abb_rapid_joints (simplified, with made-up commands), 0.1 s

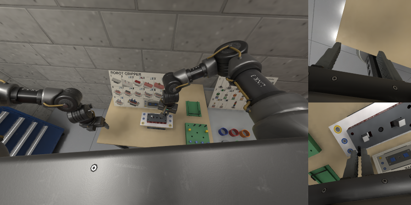R joints 82 12 -118 107 -63 -16 -157, 410 -104 145, 0 0 -100, 34 94 0, 8. L joints 82 49 -123 127 -60 -27 -17, 336 317 151, 0 0 -100, 0 -100 0, 76. Torso joints 914. Base. Camera 117 -4 794, 51 -3 -86, -6 -100 0
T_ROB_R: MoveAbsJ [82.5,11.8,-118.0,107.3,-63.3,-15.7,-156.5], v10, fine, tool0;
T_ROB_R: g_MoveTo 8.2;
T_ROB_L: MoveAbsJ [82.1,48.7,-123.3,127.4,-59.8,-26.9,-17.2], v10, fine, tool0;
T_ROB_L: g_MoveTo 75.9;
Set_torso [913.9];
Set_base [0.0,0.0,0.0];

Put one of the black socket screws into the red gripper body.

T_ROB_R: MoveAbsJ [80.6,11.7,-118.9,105.4,-62.1,-16.9,-158.2], v80, fine, tool0;
T_ROB_R: g_MoveTo 0.4;
Set_base [-0.1,0.0,0.0];
